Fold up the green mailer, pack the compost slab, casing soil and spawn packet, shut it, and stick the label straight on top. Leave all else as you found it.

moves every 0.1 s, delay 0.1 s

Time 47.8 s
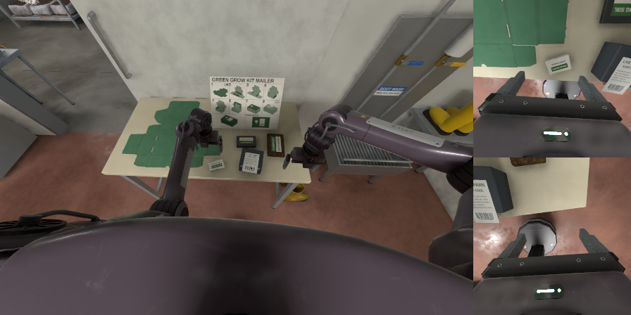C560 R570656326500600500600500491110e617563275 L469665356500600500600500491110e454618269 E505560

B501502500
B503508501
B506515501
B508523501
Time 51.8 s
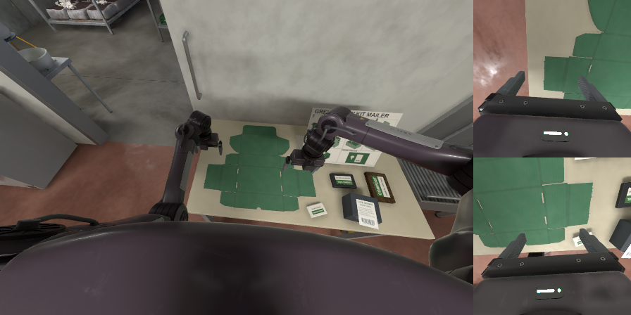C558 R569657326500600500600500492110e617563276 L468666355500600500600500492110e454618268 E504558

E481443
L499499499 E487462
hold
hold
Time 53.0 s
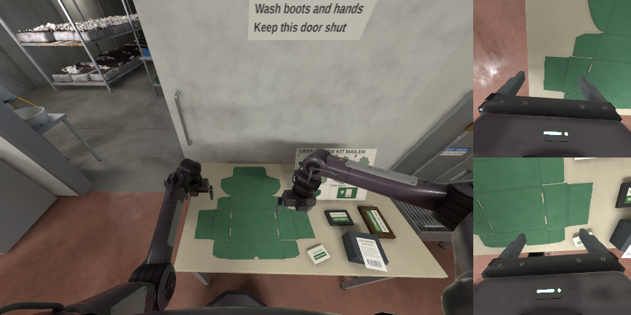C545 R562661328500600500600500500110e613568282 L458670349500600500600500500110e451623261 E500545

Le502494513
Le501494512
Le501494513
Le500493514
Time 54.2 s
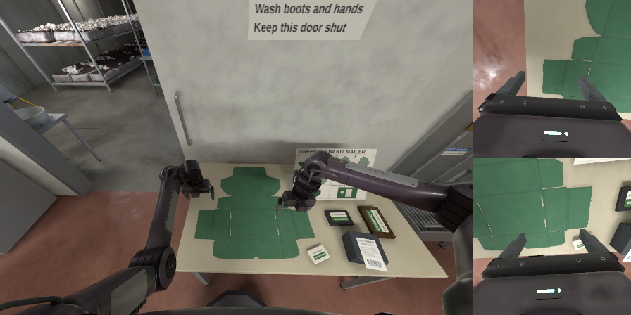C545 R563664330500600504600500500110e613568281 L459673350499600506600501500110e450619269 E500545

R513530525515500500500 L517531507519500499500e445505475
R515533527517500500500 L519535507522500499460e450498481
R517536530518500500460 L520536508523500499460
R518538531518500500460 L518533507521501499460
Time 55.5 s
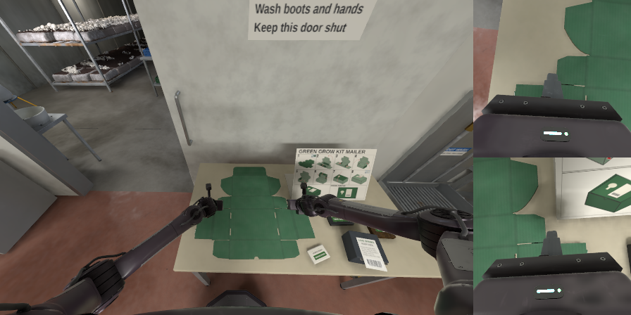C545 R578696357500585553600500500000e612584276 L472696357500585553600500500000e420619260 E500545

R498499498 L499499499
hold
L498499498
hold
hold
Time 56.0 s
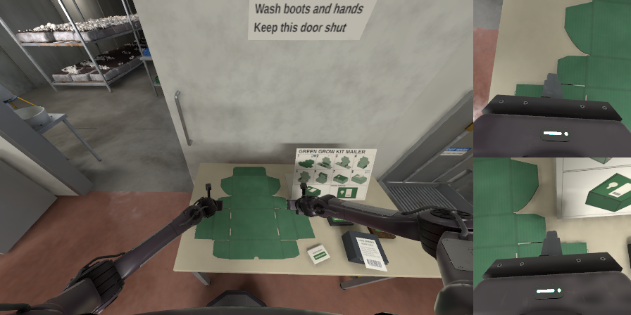C545 R578696357500585553600500500000e612584275 L472696356500585553600500500000e420618260 E500545

R499505499 L500506500
R499512499 L500512500
R499513499 L500513499
R499510499 L499510499
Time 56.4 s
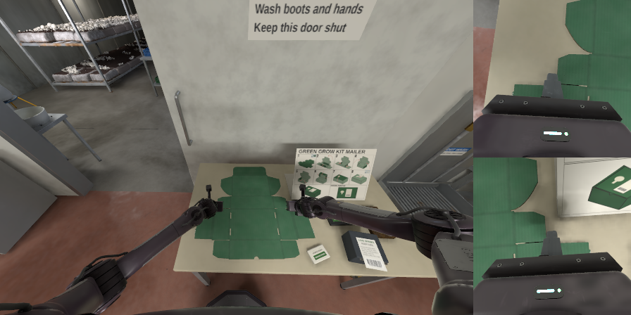C545 R578700357500585553600500500000e610586276 L472700357500585553600500500000e421619260 E500545

R499507499 L499507499
R499505499 L500505499
R500502499 L500503499
L499501499
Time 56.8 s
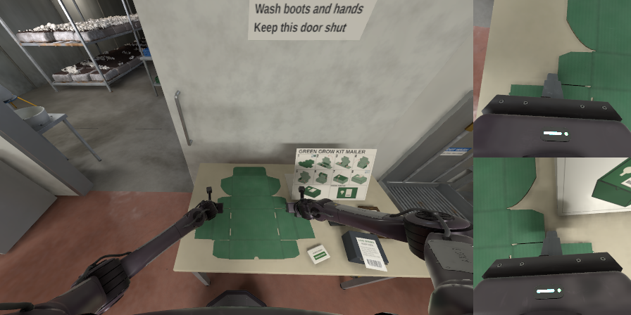C545 R578703357500585553600500500000e608588276 L472703357500585553600500500000e423619261 E500545

hold
hold
R500501499 L499500499
R499502499 L499502499
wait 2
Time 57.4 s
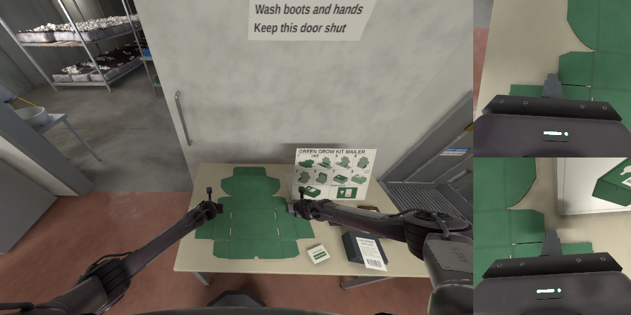C545 R578703357500585553600500500000e608589277 L472704357500584554600500500000e423619261 E500545

R498501497 L498501497
R495500496 L494500495
R484500494 L484500494
R473500493e491503507 L474500494
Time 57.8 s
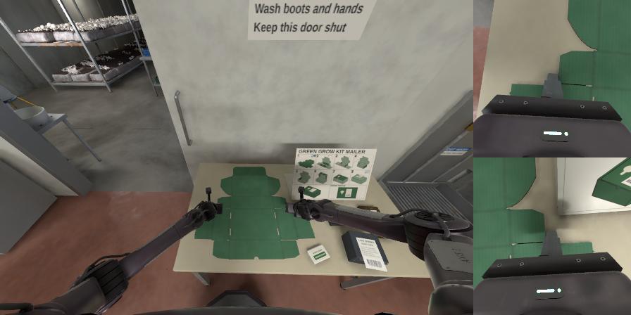C545 R577703356501585553600499500000e608588276 L470703356500585553600500500000e422619260 E500545

R465500493 L469500495
R464500495 L469500496
R466500496 L471500496
R471500496 L471500496
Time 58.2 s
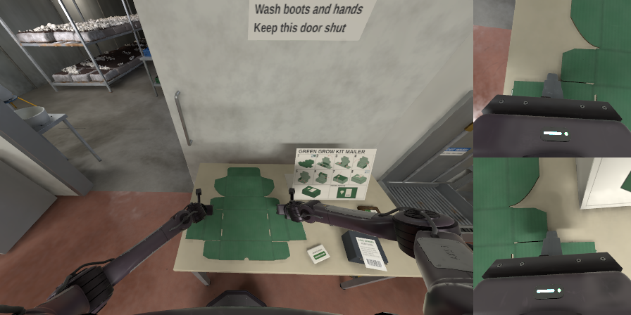C545 R565703355501585553600499500000e605590279 L459703354500585553600500500000e416618257 E500545

R474500493 L475500493e485494495
R478500488 L479500488
R484500479e500501499 L487500481
R492500472e506498496 L495500474
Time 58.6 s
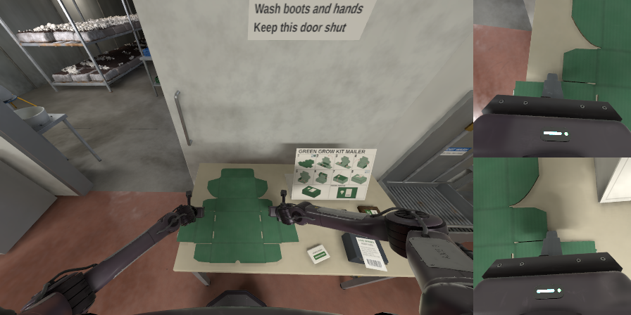C545 R555703351500585553600500500000e602592279 L448703351500585553600500501000e408615252 E500545

R499500469 L500500469
R501500470 L502500469
R501500475 L502500475
R500498481 L502498482499500500500
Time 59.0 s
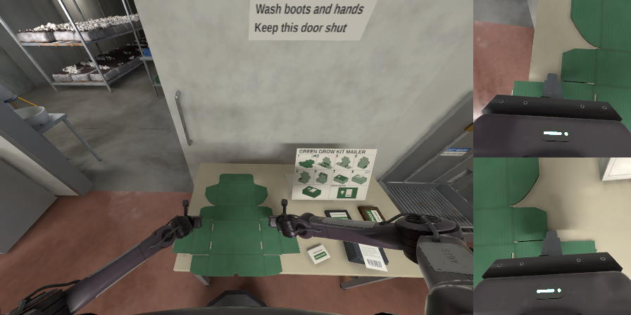C545 R554703339500585553600500500000e606591277 L448703339500584554600500500000e403614245 E500545

R495486486499495497500 L506487491498500499500
R488475485499488494500e508485503 L513476498496500499540
R477480474499479490500e503487507 L529481494492501499540
R475493462498473486540e495495510 L538493488489500500540
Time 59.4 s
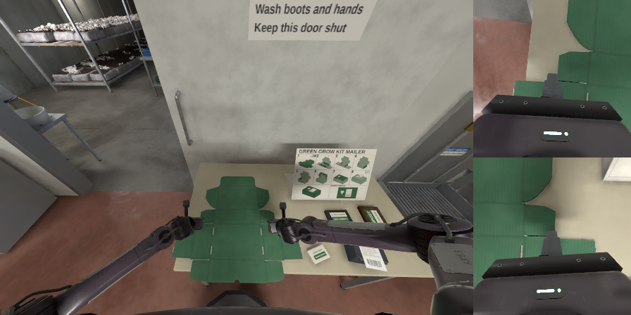C545 R551697331499585552599493513000e610588275 L452697335500587549600500500000e401612242 E500545

R471498456498471484540e490498513 L544498485488500500540
R471499456498470484540e485501515 L544498485487500500540
R471499455498470484540e482502516 L544499484487500500540
R471499456498470484540e478505516 L542500484487500500540
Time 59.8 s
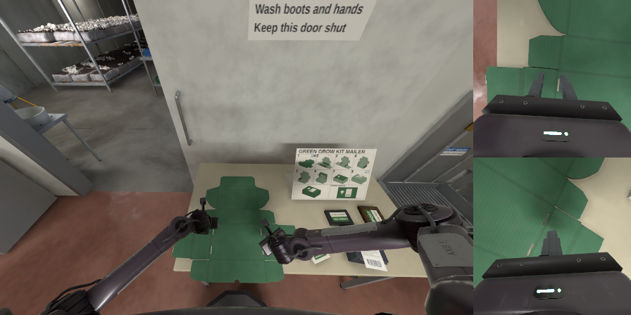C545 R538696313497587548579473554000e606586280 L471696329500595532600500500041e413620245 E500545

R470499455497470484540e474509515 L535500486489500500540
R470499455497470484540 L528499489492500500538
R470499455498471484540 L515499493496500500500
R471499456498471484529
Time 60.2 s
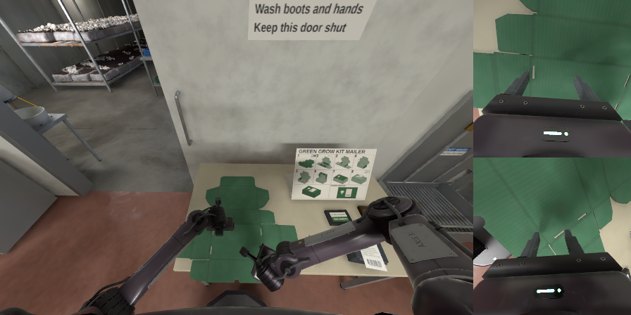C545 R525696293497590544538461584058e596590287 L485696323500598518600500500098e429625247 E500545

R475499463498475486500
R481499472498482490500
R490500484499490495500
hold
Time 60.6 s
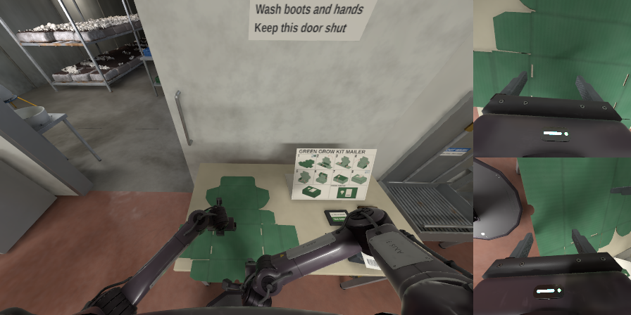C545 R515695279500591541501459591080e586600285 L486696323500598518600500500100e431626247 E500545

hold
hold
R500499499
hold
R500504499 L501505499
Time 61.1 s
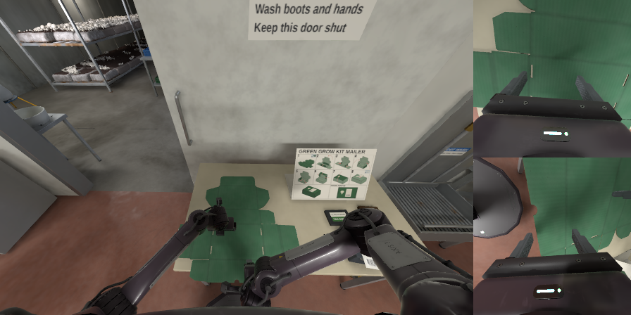C545 R515695279500591541500459591080e585601285 L486696323500598518600500500100e430626247 E500545

R501512500 L504516501500501500500
R501518501500501499500e486500506 L503521502
R501520500e486501505 L501518501500501500500
R500515499500501500500 L500512500
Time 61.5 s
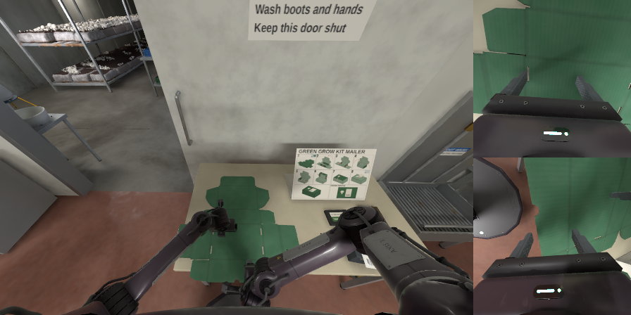C545 R515700279500591541500459591080e581601286 L487702324500598518600500499100e431625250 E500545

hold
hold
R501500501
hold
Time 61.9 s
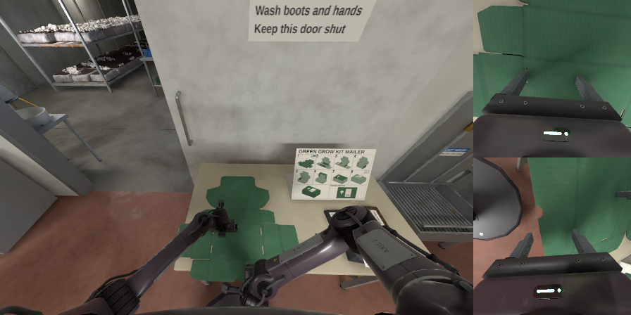C545 R516704280501591541501459591080e579602288 L487704325500598518600500499100e431625252 E500545

R500500505501500500500
R500500514502500500500
R500496516502500500500
R500488510502500500500
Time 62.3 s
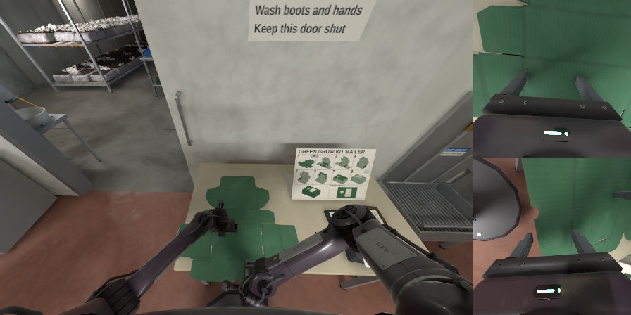C545 R516705283501591542501458591080e579601289 L487704325500598517600500499100e431625252 E500545

R500482505
R500478506
R499477509499500500500
R498477513495500501500
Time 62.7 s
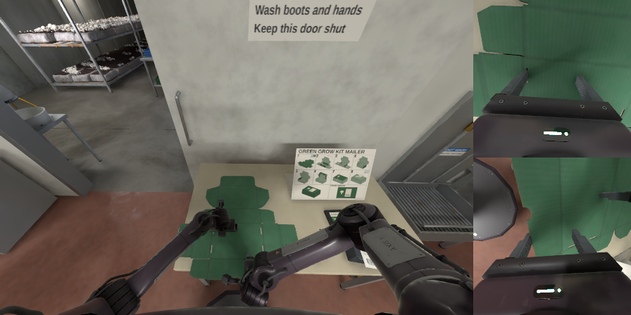C545 R516698286501590543501457590080e583599288 L487704325500598518600500499100e431625252 E500545

R499478519492501501500
R499480524492501500500e510503492
R499485528492501500500
R499490533492501500500
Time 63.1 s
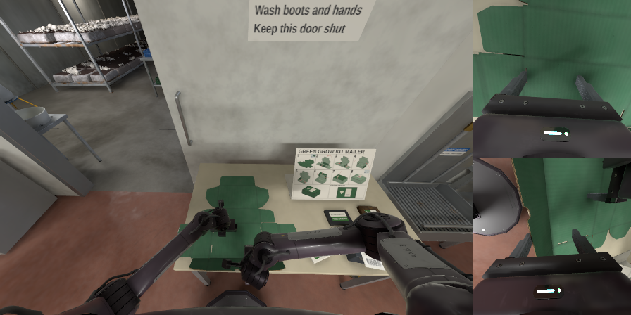C545 R516689292501594533501467594080e590601283 L487704326500598518600500499100e431625252 E500545

R500495534493500500500
R500501534494500500500
R501508532496501500500
R501513528497501500500
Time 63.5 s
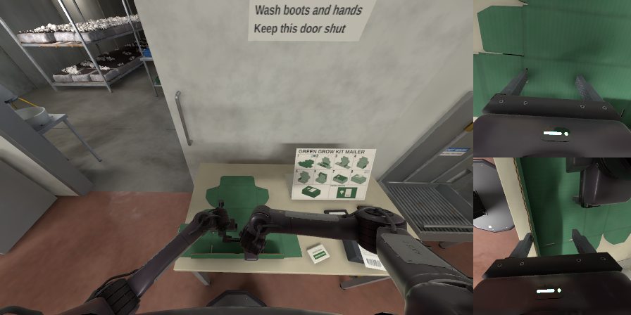C545 R516687306501598521501479598080e588599286 L487704326500598518600500499100e431625252 E500545

R500512521498500500500
R500507510499500500500
R501504494498500502500
R501504476495500505500
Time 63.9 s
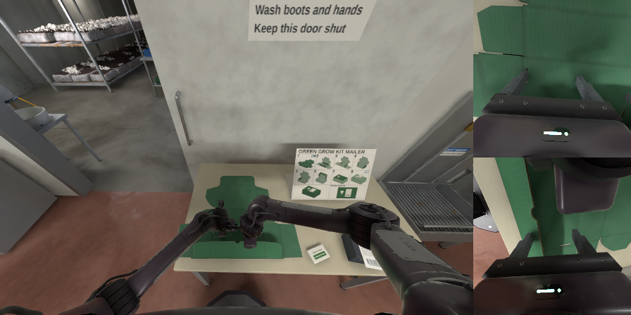C545 R516691314500599517501483599080e586598287 L487704325500598518600500499100e431625252 E500545

R501507464493499507460e517501490
R501507462492499507460
R501507465492500506460
R501506473494500505500
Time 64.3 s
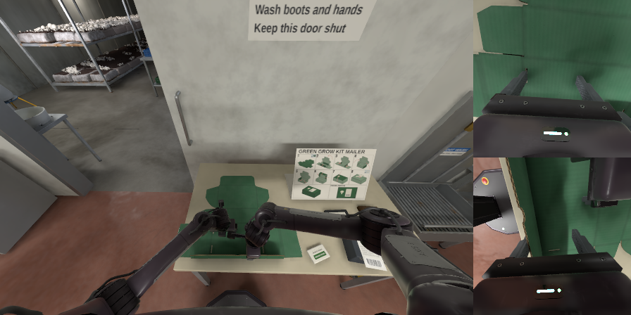C545 R516694301492599507502493600080e592599283 L487704325500598518600500499100e431625252 E500545

R500505483496499504460
R500502493498500502460
R500500499499500500460
R500500500500500500460
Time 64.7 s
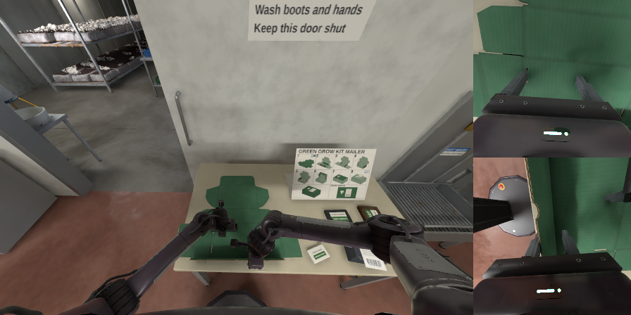C545 R516696293486599501502500600040e595600280 L487704325500598518600500499100e431625252 E500545

hold
hold
hold
hold
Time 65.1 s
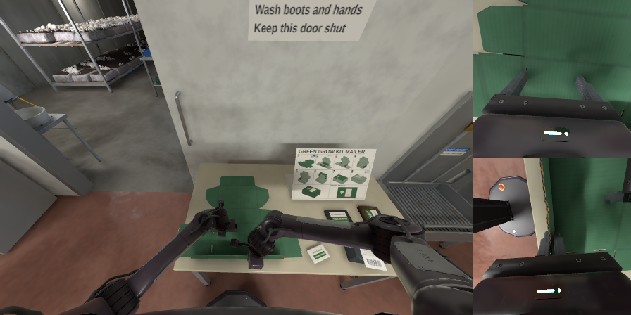C545 R516696294486599501502499600003e596600280 L487704325500598518600500499100e431625252 E500545

hold
Le496497507
L499507497e491493516
Le489490523
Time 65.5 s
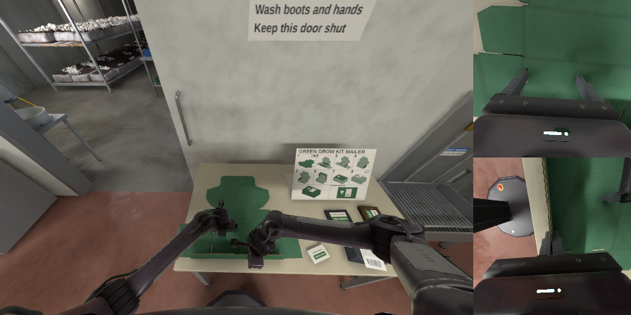C545 R516696294486599502502499600003e596599279 L487704325500598518600500499100e430624252 E500545

Le489489525
Le490487526
Le491485527
Le492484528
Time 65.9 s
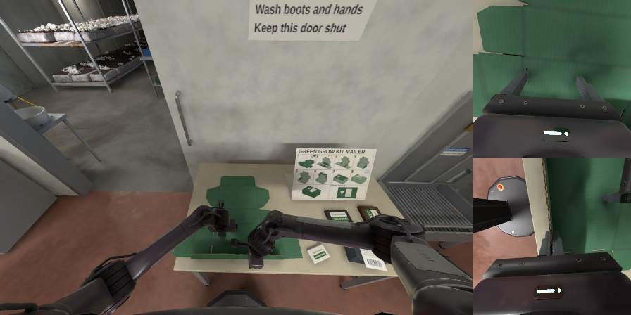C545 R516696294486599502502499600003e596599279 L487704325500598518600500499100e426620262 E500545

Le494483527
Le496482527
Le498480527
Le500480526
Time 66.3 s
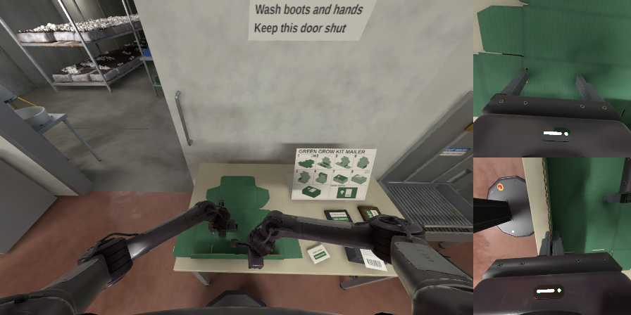C545 R516696294486599502502499600003e596599279 L487704325500598518600500499100e423612274 E500545

L499507496e502480525
Le504479524
Le507479523
Le509480521
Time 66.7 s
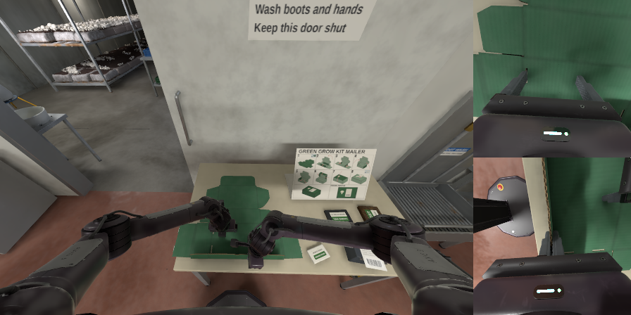C545 R516695294486599502502499600003e596599279 L487704325500598518600500499100e423603285 E500545

hold
Le505497504
hold
hold
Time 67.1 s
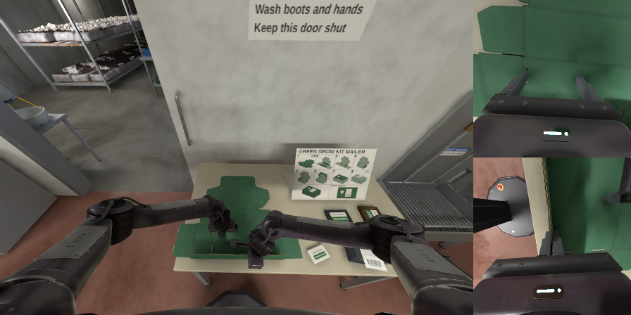C545 R516696293486599502502499600003e596600279 L487704325500598518600500499100e425597291 E500545

L498493498500500495480
L495478501500500491500
L486469510501500487500
L475471515501500484500
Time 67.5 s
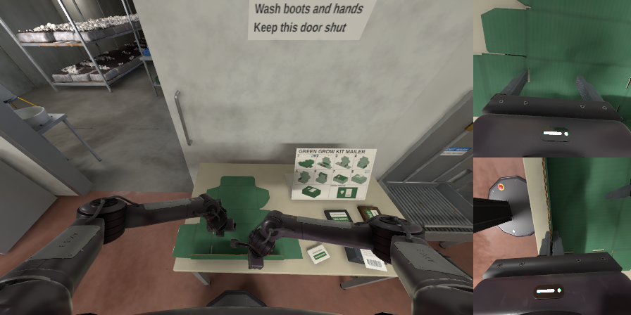C545 R516695293486599501501499600003e595599279 L486699325506598518600494499095e418594289 E500545

L463480519501500483500e454479481
L455488522501500482500e460482479
R500499499499500501500 L453493523501500482500e468487478
R501498499500500503500 L457496523501500484500e480493483
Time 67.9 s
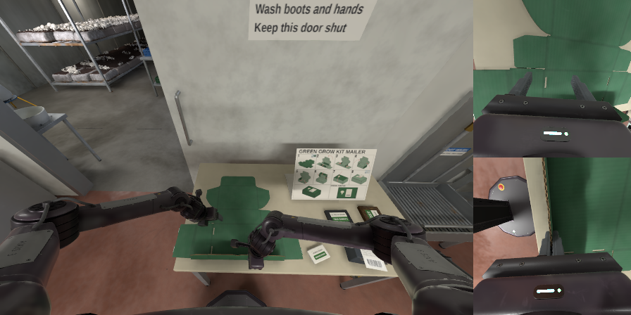C545 R517695293486599501502499600003e596599279 L471690333530593519595469499080e399586281 E500545

R503496499500500507500 L478510515501500489500e499505495
R504494499500500509500 L502522507501500494500
R504496499500500508500 L519514501500500498500
R503499499 L523498499
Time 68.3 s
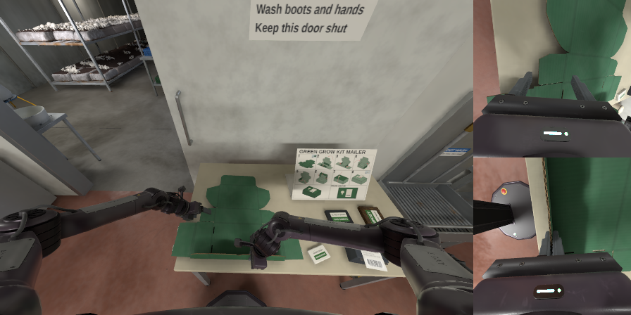C545 R518694293479598501502500600003e602598276 L461694341546586520588453498080e397587277 E500545

R501500499500500504500 L517489499
L508488498
R496501499500500501500 L506489498500500502500
R495502499500500499500 L507492498500500504500
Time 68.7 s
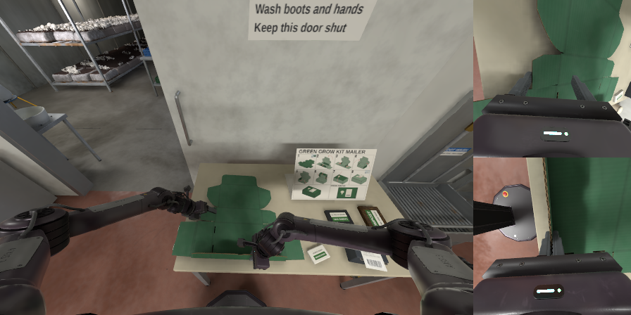C545 R519694292477597501502500600003e603597275 L467692341546586520588453499081e397587278 E500545

R496503500500499497500 L511495498500500506500
R497503500500499495500 L516497498500500508500
R496503500500499495500 L521496498500500509500
R497502500500499497500 L526496498500500509500e522501519
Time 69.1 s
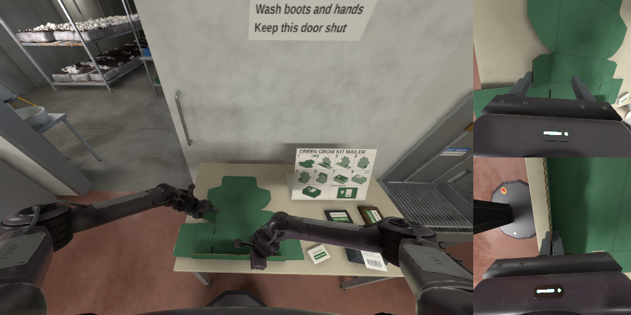C545 R518695292481598501502500600003e599599277 L470690341539590521592460499080e400586281 E500545

R500501499500499498500 L530496498500500510500e528501522
L533498498500500510500
L532503499500500508500
L530509499500500506500
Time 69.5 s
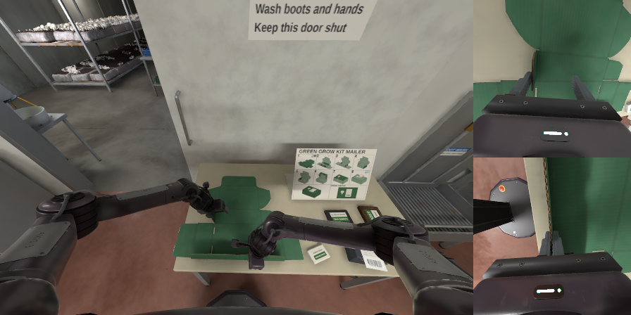C545 R516695293484599501502499600003e597599278 L483688341524595521597475498080e410587289 E500545

L526515498500500504500
L521519498500500502500
L514520499500500501500
R500501499 L509518499e520507502
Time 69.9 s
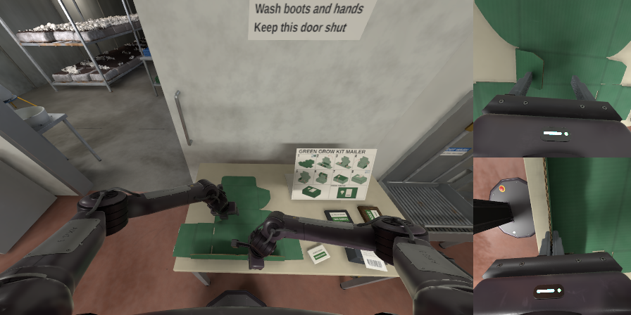C545 R516695292484599501502499600003e597599278 L494695340518596521598482498080e423592293 E500545

L504511499
L501503499
hold
hold
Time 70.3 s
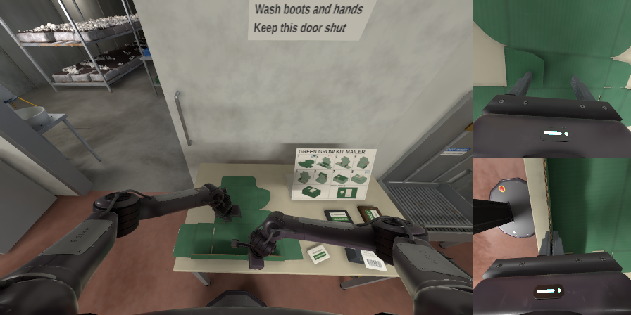C545 R516696293484599501502499600003e597599278 L497700341517596521598483499080e428594293 E500545

hold
L498498499
L492488499500500502500
L484478499500500504500
L477478500500500506500
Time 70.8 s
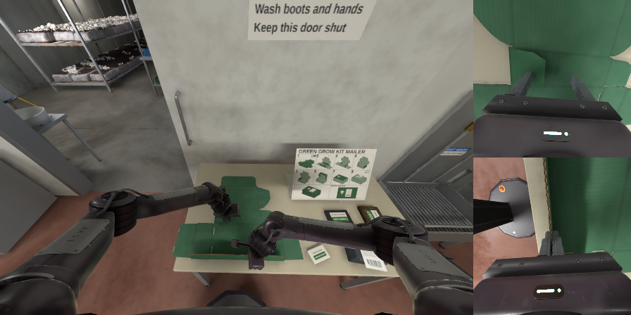C545 R516695292484599501502499600003e596599278 L495696340515597521599485498080e427593293 E500545

L472483498498501508470
L471478489489509510500
L473471479481519511500
L476476472486527508500e496479509
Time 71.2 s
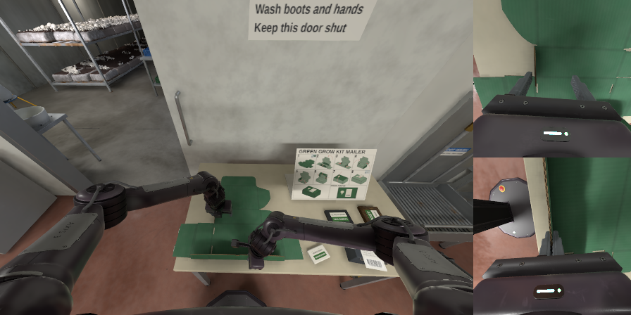C545 R516695293484599501502499600003e597599278 L483687338504599510599497489076e422588295 E500545

L478488466495534504500e481484500
L478496462499537501500e473488493
L479498461499537500500e474490491
L481498461499537500500e477490491
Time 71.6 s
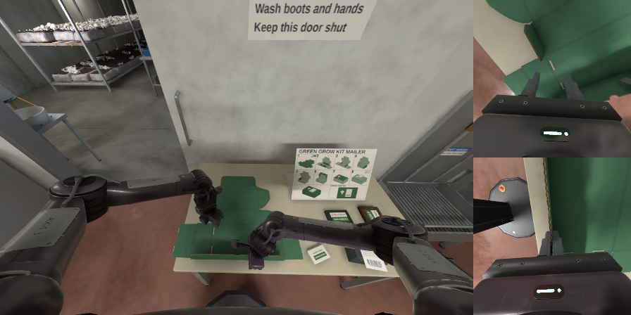C545 R516695292484599501502499600003e597599278 L473682323500600501581500442050e414580295 E500545

L483499461500537500500e478491490
L484499461500537500500e480491490
L484498460500537500500e482491490
L484498458500536500500
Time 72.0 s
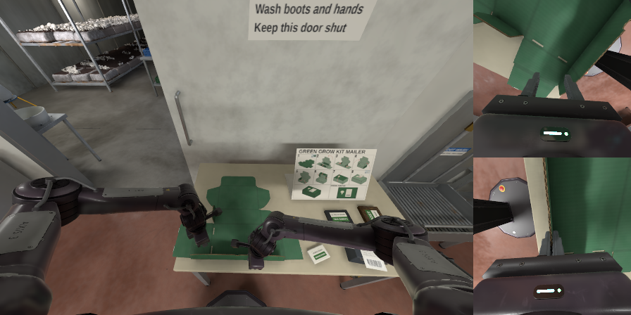C545 R516695293484599501502499600003e597599278 L466681306500600500538500407050e404576291 E500545

L485502460500534500500
R501500499 L491520477500521500500
L497537499500507500500
L498532521
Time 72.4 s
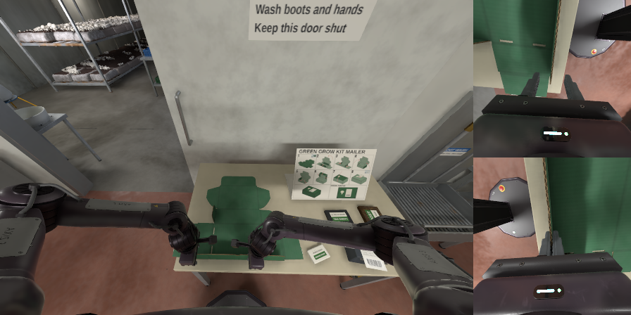C545 R517695293484599501502499600003e597599279 L461685294500600500500500400050e398575287 E500545

L497516536e514501511
L503504538e517498514
R501501499500500498500 L512500532
L523499525
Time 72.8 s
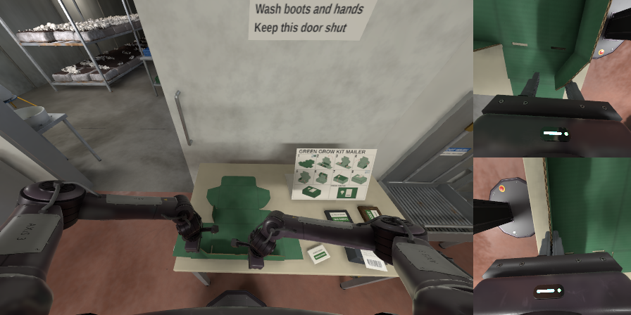C545 R516695293484599501502500600003e597599278 L461694308500600500499500400050e404578290 E500545

L531499519
L536499510
L535499500
R501500498 L532499490
